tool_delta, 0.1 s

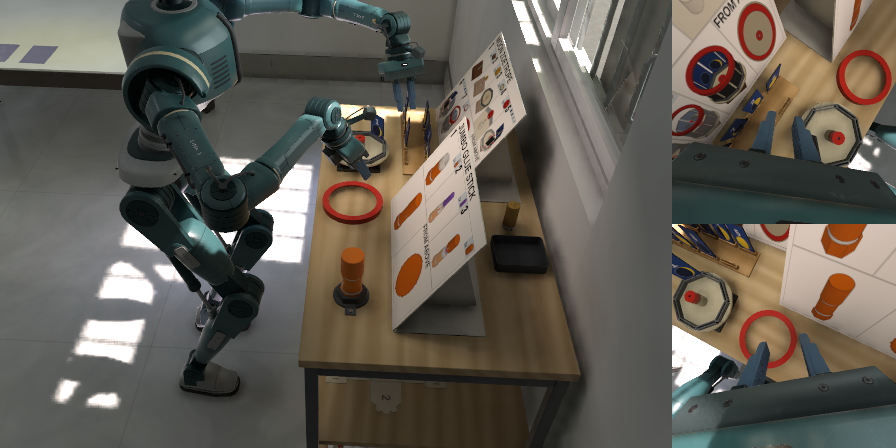R 67 927 1221, 39 88 27, 58 -1 -82, 43. L 200 934 1504, 18 88 -44, -94 2 -33, 24. Base. Camera 1087, 1 67 74, 100 -2 0

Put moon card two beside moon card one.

R500500500500500500500 L511469508487501519500 B500500500
